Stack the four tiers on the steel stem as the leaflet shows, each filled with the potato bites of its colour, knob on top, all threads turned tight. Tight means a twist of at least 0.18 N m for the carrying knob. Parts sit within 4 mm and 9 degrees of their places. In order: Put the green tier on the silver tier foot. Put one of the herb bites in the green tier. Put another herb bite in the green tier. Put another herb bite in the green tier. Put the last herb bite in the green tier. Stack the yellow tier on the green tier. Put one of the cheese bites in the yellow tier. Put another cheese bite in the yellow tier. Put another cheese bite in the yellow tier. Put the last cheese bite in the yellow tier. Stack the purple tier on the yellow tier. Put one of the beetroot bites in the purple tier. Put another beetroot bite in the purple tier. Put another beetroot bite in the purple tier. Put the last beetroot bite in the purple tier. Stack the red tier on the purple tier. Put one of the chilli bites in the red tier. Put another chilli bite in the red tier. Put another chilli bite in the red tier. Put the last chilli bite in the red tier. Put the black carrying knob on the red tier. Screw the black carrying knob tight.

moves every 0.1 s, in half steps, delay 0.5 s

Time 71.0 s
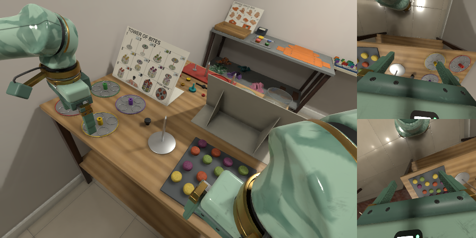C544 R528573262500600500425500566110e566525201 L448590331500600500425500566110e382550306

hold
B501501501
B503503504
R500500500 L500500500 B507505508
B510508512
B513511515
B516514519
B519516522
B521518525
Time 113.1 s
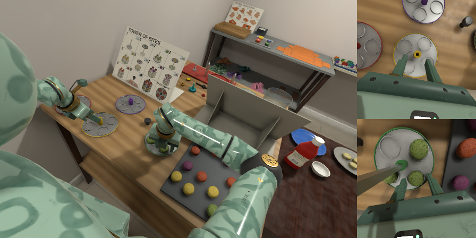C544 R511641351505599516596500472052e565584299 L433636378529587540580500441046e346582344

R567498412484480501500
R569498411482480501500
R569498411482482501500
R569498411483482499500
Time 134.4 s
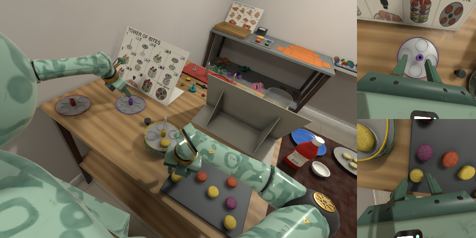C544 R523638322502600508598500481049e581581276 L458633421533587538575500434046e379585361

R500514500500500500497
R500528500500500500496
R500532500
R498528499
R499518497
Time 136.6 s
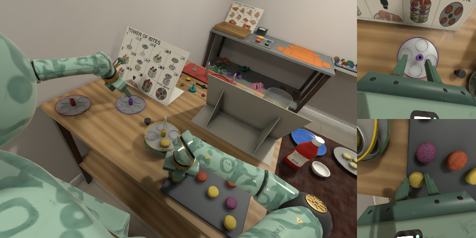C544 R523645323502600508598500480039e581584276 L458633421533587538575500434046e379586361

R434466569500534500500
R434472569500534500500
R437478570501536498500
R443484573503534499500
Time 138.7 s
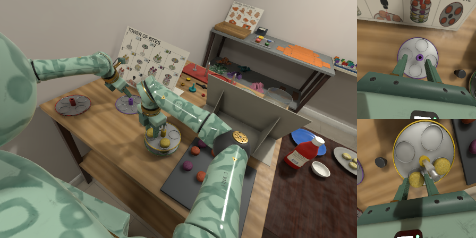C544 R496633361506600506569500428039e548581312 L458633421533587538575500434046e379585361

hold
hold
hold
R500480496
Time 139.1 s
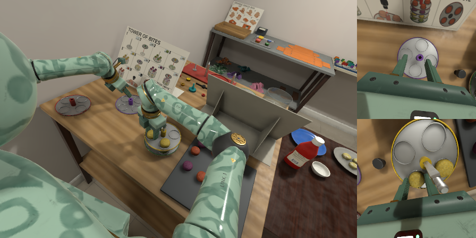C544 R496635361506600506569500428052e548582312 L458633421533587538575500434046e379585361

R503460488500502500497
R514450465499502502500
R527454440496504505500
R545472421493504506500
R559490415490504507500
R569504415490506508500e576522429
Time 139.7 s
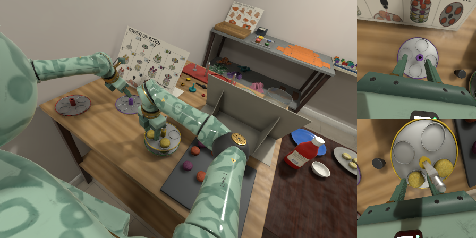C544 R496633361506600506569500428052e549580311 L458633421533587538575500434046e379585361

R576508420491506509500
R578510421492504507500
R579510424490504507500
R581512425490506507500
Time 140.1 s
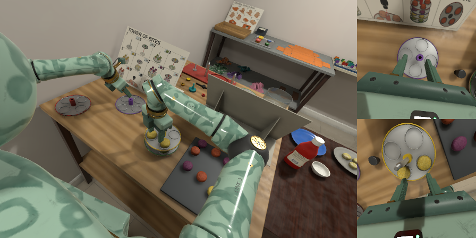C544 R503625348503600503567500426049e562578302 L458633421533586538575500434046e379586361

R581512425492506507500
R581510425492504507500
R580510426492504507500
R580512426491506509500
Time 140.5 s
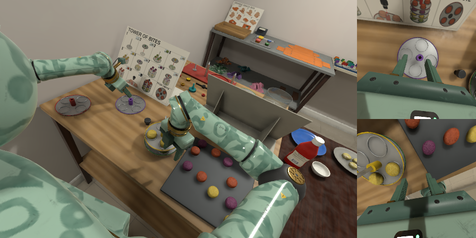C544 R519626331497600498564501423049e578581283 L458633421533587538575500434046e379585361

R580510426491506509500
R578510426492504507500
R578512426495504506500
R576516429495506506500
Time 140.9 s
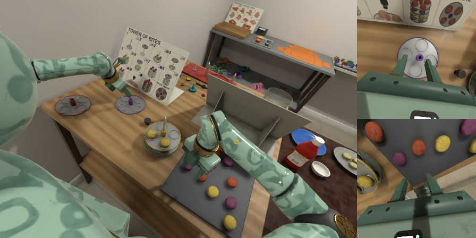C544 R534629317491599494561500421049e585581265 L458633421533587538575500434046e379585361

R568520437492506507500
R549526454
R529528474497502501500
R512518488
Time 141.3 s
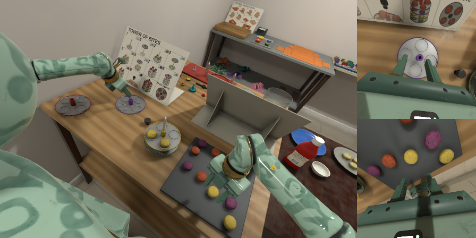C544 R552631301484598489558500419049e589578241 L458633421533586538575500434046e379585361

R504506495500500500500
hold
hold
hold
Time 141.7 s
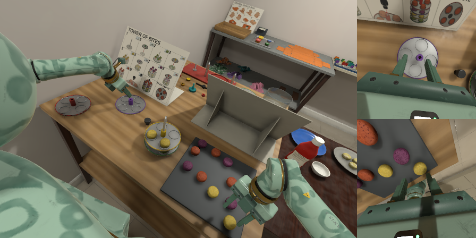C544 R566636288479597486555500417049e587574225 L458633421533586538575500434046e379585361

hold
hold
R497498501
hold
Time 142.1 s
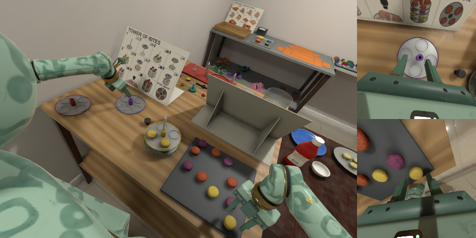C544 R568638286479597486555500417049e587573223 L458633421533587538575500434046e379585361

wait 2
R496514498500500500497
R495530498
R497534497500500500497
R499528497
R498518499
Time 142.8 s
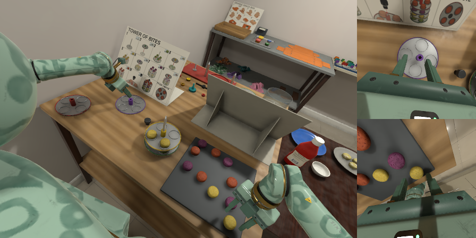C544 R567638287479597486555500417049e587573224 L458633421533587538575500434046e379585361

R500508500
hold
hold
R498498499500500500497
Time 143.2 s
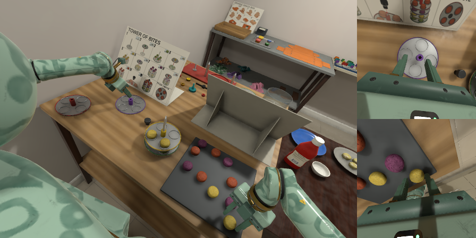C544 R567644286478597485555500417043e587575224 L458633421533587538575500434046e379585361

hold
R500498500500500500497
hold
hold
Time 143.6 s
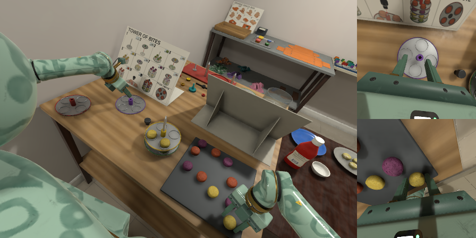C544 R567646286478597485555500417043e587575225 L458633421533587538575500434046e379585361

hold
R497480501
R494460508
R481444527
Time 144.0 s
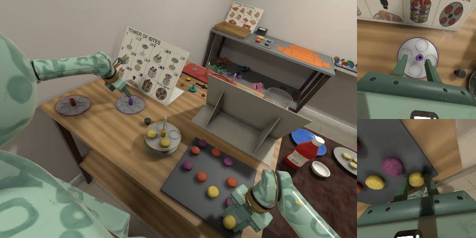C544 R567646286478597485555500417039e587575225 L458633421533587538575500434046e379585361

R469440549
R459454571
R450474585
R444486589e502518606
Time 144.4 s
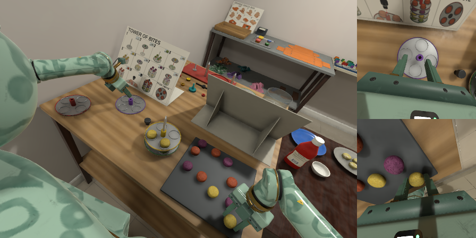C544 R566641287479597486555500417039e587574225 L458633421533587538575500434046e379585361

R443488591
R443488591
R443490591
R445492591
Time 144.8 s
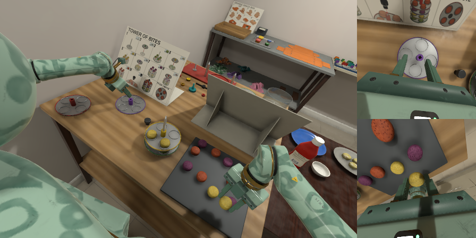C544 R559632299479597485555500417039e589577234 L458633421533587538575500434046e379585361

R445492591
R443492591
R443492591
R445492591
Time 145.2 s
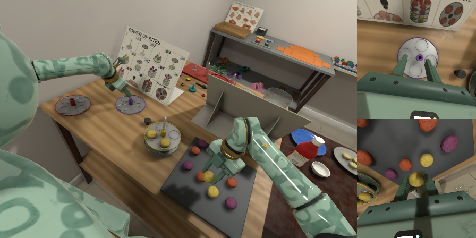C544 R546629321479596485555499417039e586581264 L458633421533587538575500434046e379586361

R446492590
R447496588
R452504581
R464516559
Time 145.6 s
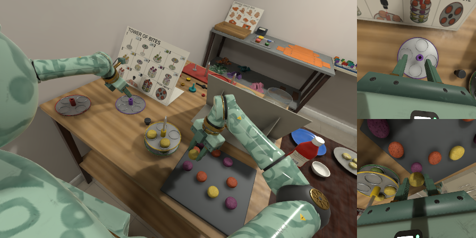C544 R535628339478596485555499417039e580582280 L458633421533587538575500434046e379586361

R479524537
R493518516
hold
hold
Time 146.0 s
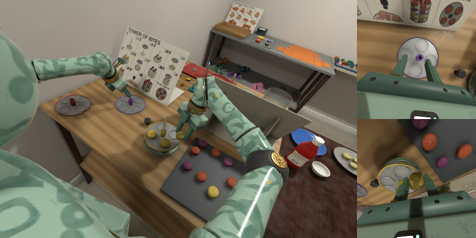C544 R522627360478596484555499417039e562579302 L458633421533587538575500434046e379586361

hold
hold
hold
hold
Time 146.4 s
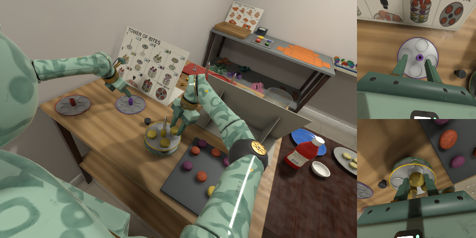C544 R520630365479597485555499417039e557581306 L458633421533587538575500434046e379586361

R501500498
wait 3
R501506498
R502514501
R502518501
R498516499
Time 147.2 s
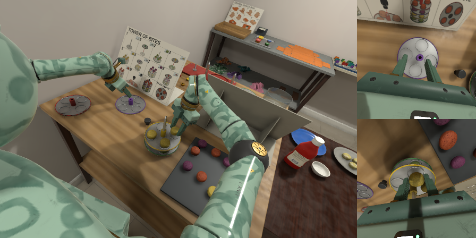C544 R520631365479597486555500417039e557581306 L458633421533587538575500434046e379586361

R499508497
R501502498500500500513
hold
R498500499
hold
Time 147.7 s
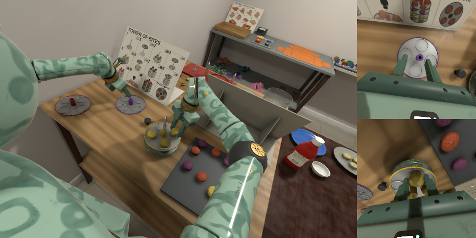C544 R520634365479597485555500417039e557583306 L458633421533587538575500434046e379586361

hold
hold
R502482495
R508466486501504498500
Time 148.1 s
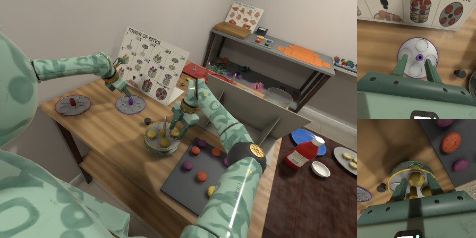C544 R520635365478597485555500417052e557583306 L458633421533587538575500434046e379586361

R522462466505512494500
R537468442506522492500
R549484426505528489500
R555500417504530486500
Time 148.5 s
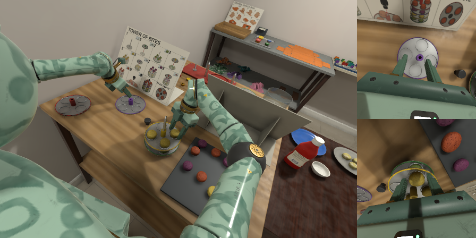C544 R520634365479597485555500417052e558582305 L458633421533587538575500434046e379586361

R557508414504530486500
R557512414504530486497
R558512412502532486496
R556512411500532485500
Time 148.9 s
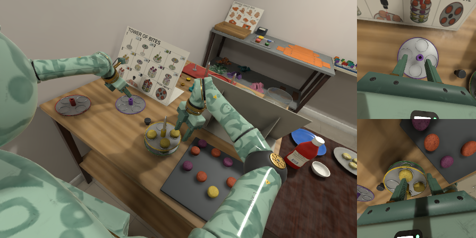C544 R526627357482598491545500411052e566581299 L458633421533587538575500434046e379586361

R555512413500530485500
R555514413499530484500
R553518417499530484500
R547524425498526486500
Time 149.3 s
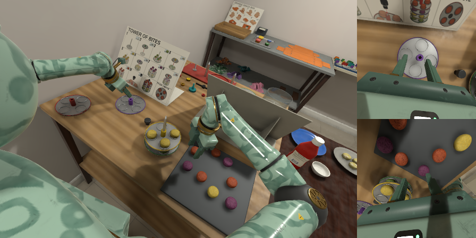C544 R538629339491600499524501403048e579582280 L458633421533587538575500434046e379586361

R536528446498518490500
R521528468498512495500
R508518486
R502506495
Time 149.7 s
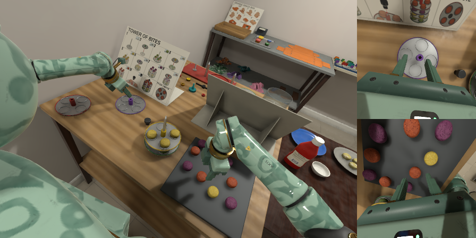C544 R551633318504600501499501400048e588582257 L458633421533586538575500434046e379586361

hold
hold
hold
R499514497500500500497
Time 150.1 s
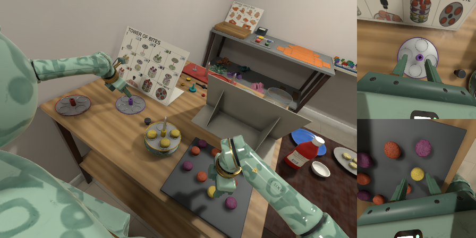C544 R557638310509600499489500401048e588582248 L458633421533587538575500434046e379586361

R499530497500500500496
R501536498
R501530498
R501518498
hold
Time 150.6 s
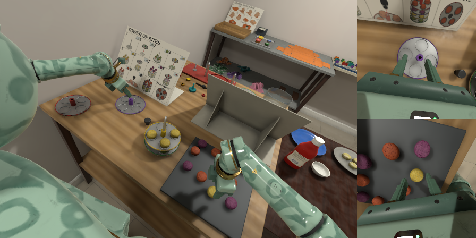C544 R557639310509600499489500401045e588582248 L458633421533587538575500434046e379586361

hold
R498500499500500500497
R500500500500500500496
hold
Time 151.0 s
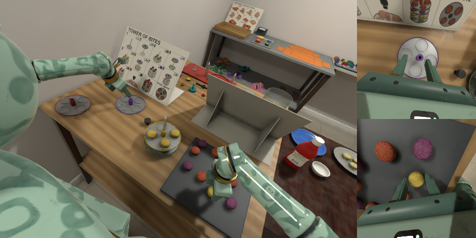C544 R557646310509600499489500401044e588585248 L458633421533587538575500434046e379586361

R500500500500500500497
hold
hold
hold
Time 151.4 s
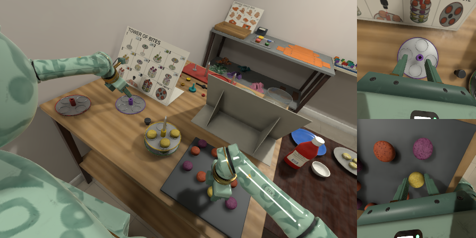C544 R557646310509600499489500401040e588585248 L458633421533587538575500434046e379586361

hold
R497478501
R494456508500502500500
R482440529500508500500
R471434553500514500500
R460444574500518500500
